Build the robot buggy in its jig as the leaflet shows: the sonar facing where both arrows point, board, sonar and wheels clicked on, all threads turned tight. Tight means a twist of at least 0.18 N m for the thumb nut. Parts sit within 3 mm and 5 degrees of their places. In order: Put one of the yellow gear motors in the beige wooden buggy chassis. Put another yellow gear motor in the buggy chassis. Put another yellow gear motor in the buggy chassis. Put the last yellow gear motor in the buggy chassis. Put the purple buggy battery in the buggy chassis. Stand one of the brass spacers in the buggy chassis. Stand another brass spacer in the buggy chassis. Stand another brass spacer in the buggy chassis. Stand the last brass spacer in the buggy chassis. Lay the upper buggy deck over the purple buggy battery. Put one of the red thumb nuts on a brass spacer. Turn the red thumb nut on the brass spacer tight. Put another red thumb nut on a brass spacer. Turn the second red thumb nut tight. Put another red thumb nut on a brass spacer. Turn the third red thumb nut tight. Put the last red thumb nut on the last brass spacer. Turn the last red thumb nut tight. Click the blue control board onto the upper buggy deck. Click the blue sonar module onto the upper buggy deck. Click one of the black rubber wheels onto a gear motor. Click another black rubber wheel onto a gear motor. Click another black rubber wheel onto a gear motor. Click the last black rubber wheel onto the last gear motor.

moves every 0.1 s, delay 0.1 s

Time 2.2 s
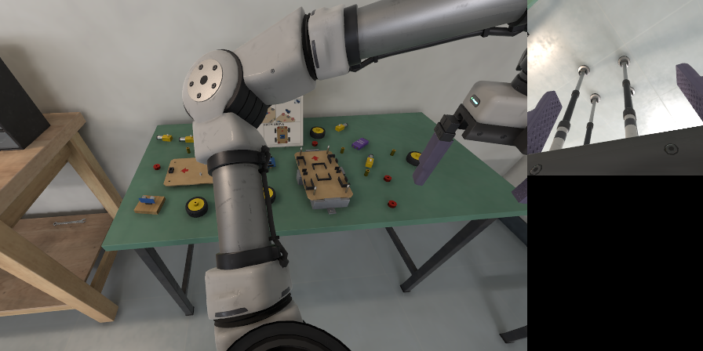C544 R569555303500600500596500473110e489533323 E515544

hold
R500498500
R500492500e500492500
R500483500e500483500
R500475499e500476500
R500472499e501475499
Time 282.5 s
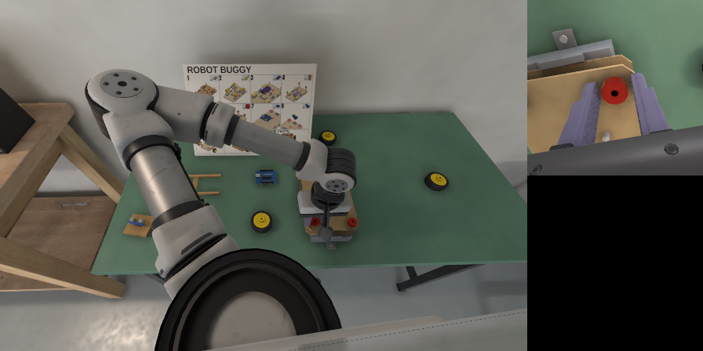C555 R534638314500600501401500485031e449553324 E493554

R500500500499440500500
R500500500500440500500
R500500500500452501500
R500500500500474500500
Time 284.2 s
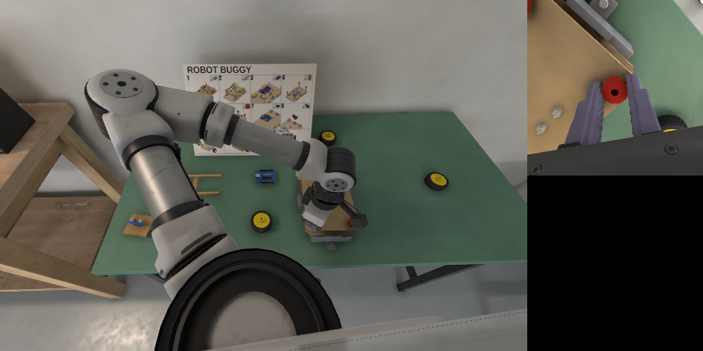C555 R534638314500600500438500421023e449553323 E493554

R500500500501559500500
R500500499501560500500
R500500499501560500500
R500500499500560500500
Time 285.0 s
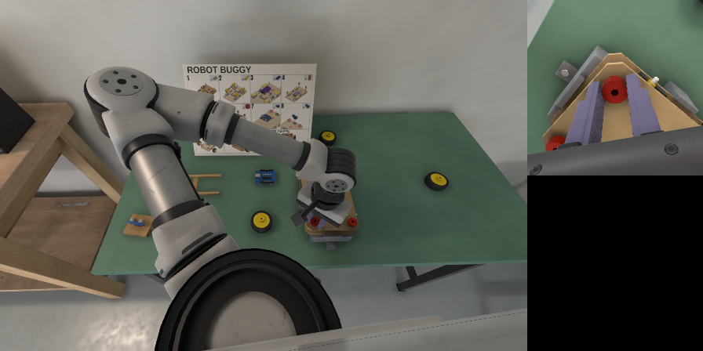C555 R535638314501600501426500567023e449552323 E493554

R499501500500560501500e499504501
R499501500500560500500
R499501500500559500500
R499501500500559500500
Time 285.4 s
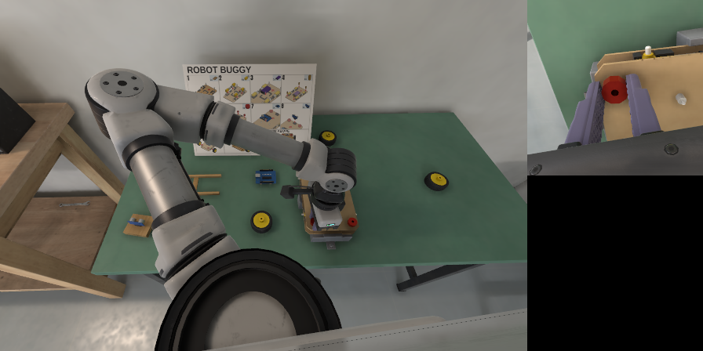C555 R535638314501600500499500600023e448553324 E493554

R499501500501560501500
R499501500501560500500
R499501501501560500500
R499501501500560500500
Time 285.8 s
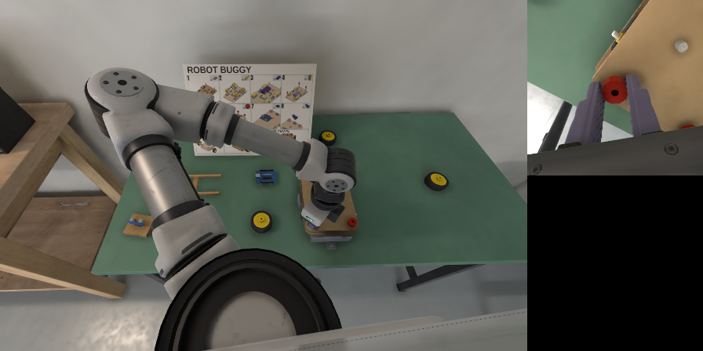C555 R535638313501600500573499569023e449553324 E493554

R499501501500560501500
R499501501501560500500
R499501501501560500500
R499501501501560500500
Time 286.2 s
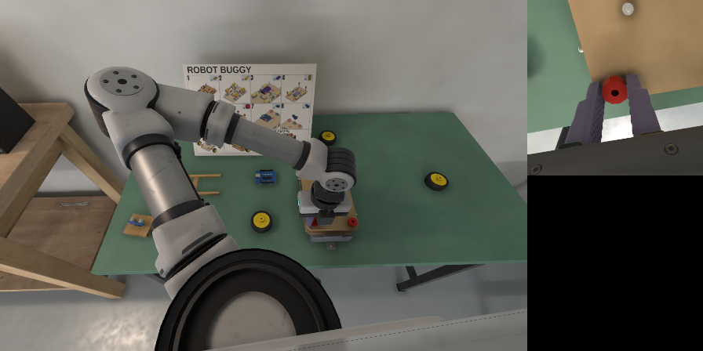C555 R535638314501600499600499493023e449552324 E493554

R499501500500560500500e500502500
R499501500500560500500
R499501500500560500500
R499501500501560500500
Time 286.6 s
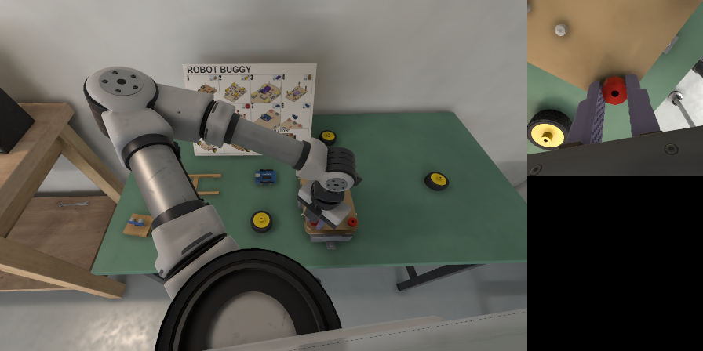C555 R534638314500600500563499422021e449552323 E493554

R499501500501547500500
R499501500500525500500
hold
hold
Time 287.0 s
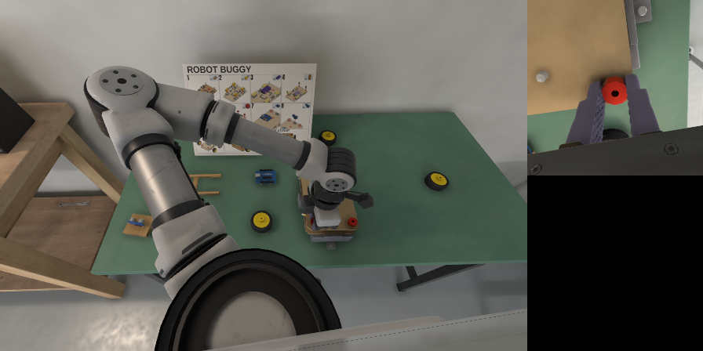C555 R534638314500600500505500400021e449552323 E493554

hold
R499500500500500501510
hold
hold
R499500500500499500500
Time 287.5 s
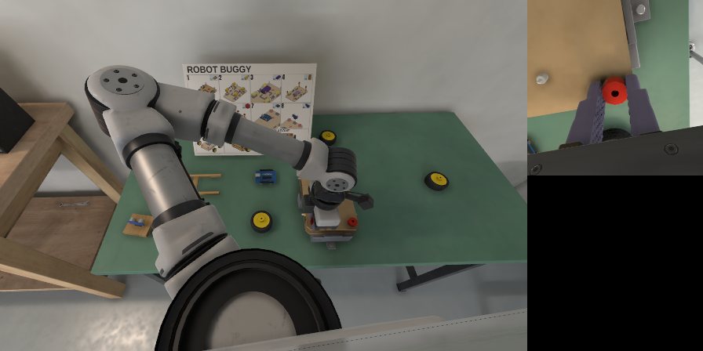C555 R534638314500600500503500400021e449552324 E493554

R500500500
hold
R501500500500488500500
R500500500500466500500
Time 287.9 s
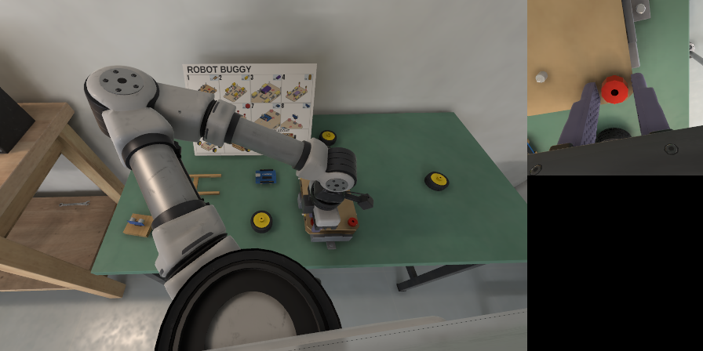C555 R534638314500600500504500400031e449552324 E493554

R500500500500448500500
R500500500500441500500
R500500500500440500500
R500500500500440500500
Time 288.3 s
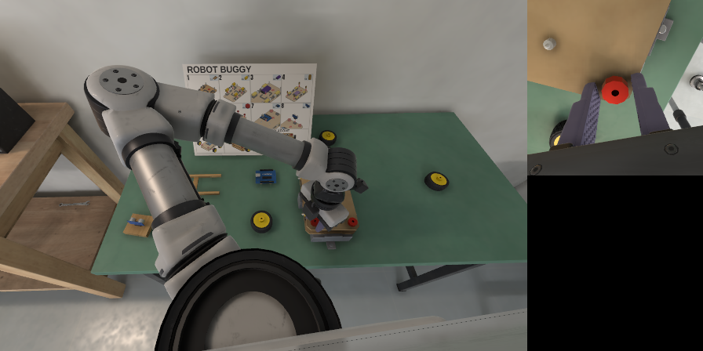C555 R534638314500600500559500420031e449552324 E493554

R500500500499440500500e498504500
R500500500499440500500
R500500500500440500500
R501500500500440500500
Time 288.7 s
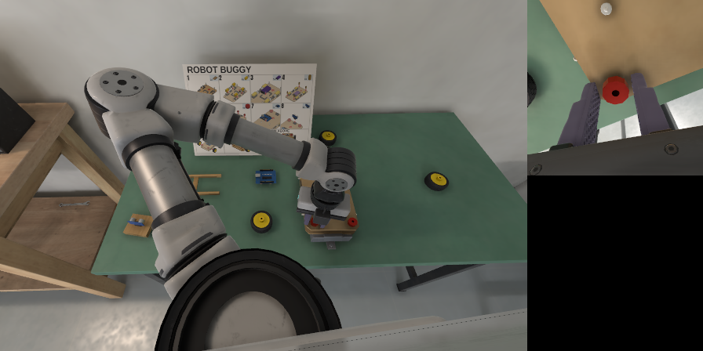C555 R534638314500600499599500489031e449553324 E493554

R501500500500440500500
R500500500500440500500
R500500500500441500500
R500500500500441500500
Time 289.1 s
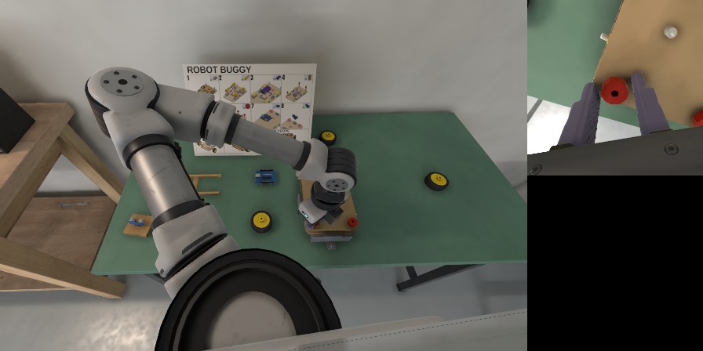C555 R535638314500600500575500566031e449552324 E493554

R500500500500440500500
R500500500500440500500
R500500500500440499500
R500500500500440499500
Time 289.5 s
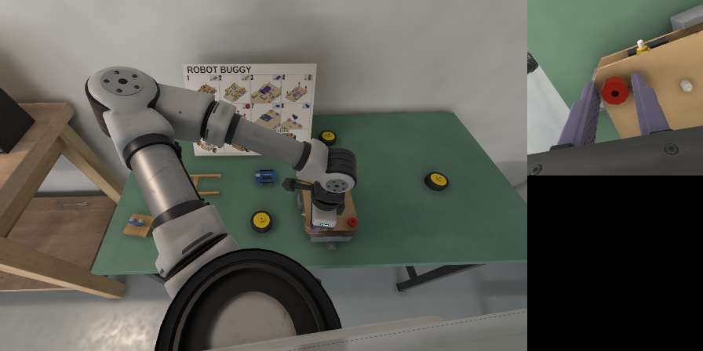C555 R535638314500600500503500600031e449552324 E493554

R500500500500440500500
R500500500499440500500
R500500500499440500500
R500500500500440500500
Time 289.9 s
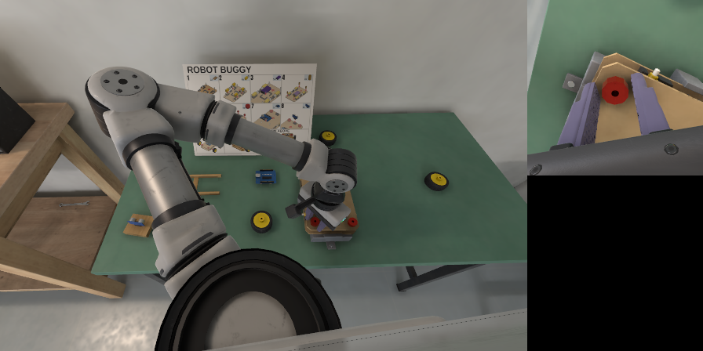C555 R535638314500600501429500570031e449552324 E493554

R500499500500441500500
R500500500500441500500
R500500500500440500500
R501500500500440500500
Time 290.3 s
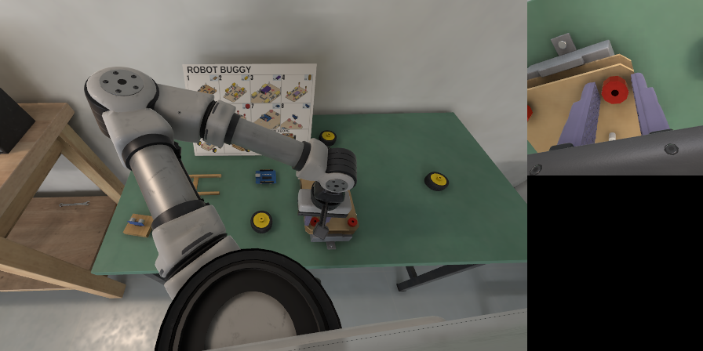C555 R534638314500600501400500496031e449552324 E493554

R501500500500440500500
R500500500499440500500
R500500500499452500500
R500500500500474500500
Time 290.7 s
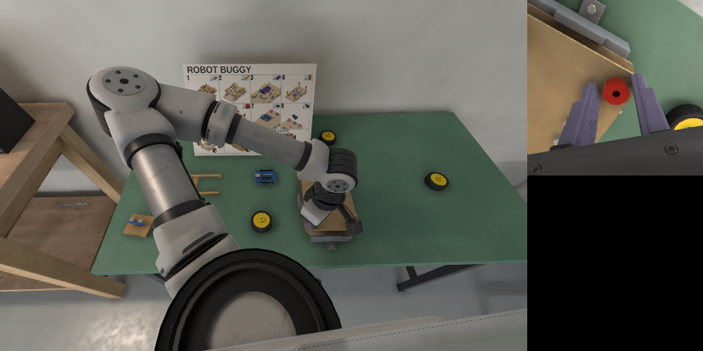C555 R535638314500600500435500424031e449552324 E493554

hold
hold
hold
R500500500500500500482
hold
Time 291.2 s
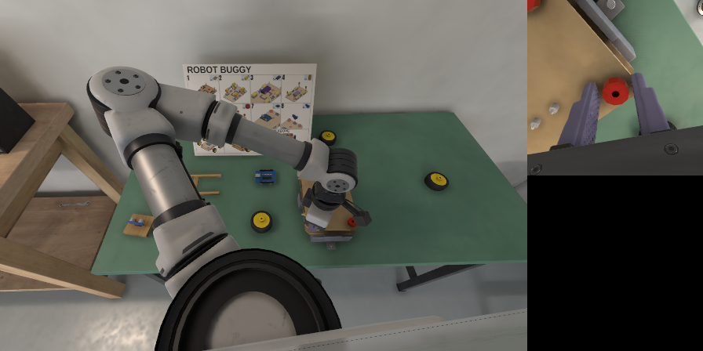C555 R535638314500600500455500411031e449552324 E493554

hold
hold
hold
hold
R500500500500513500500
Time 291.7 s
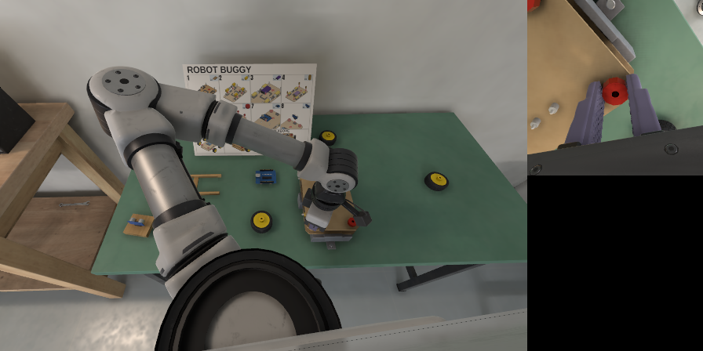C555 R535638314500600500455500411023e449552324 E493554

R500500500500535500500
R500500500500552500500
R500500500500558500500
R500500500500560500500
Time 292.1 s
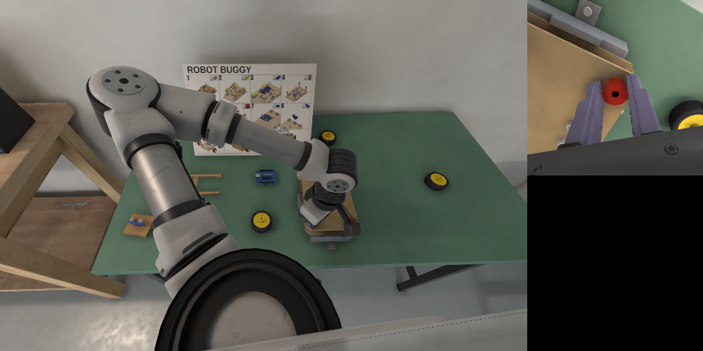C555 R535638313500600500418500443023e449552324 E493554

R500500501500560500500e499503500
R500500501500560500500
R500500501500560500500
R500500501501560500500
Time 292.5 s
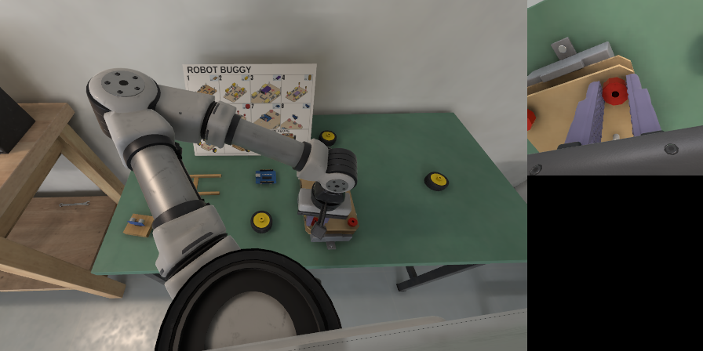C555 R535638313500600500402500522023e449553324 E493554

R501500501501560500500
R501500501501560500500
R501500501500560500500
R500500500500560500500
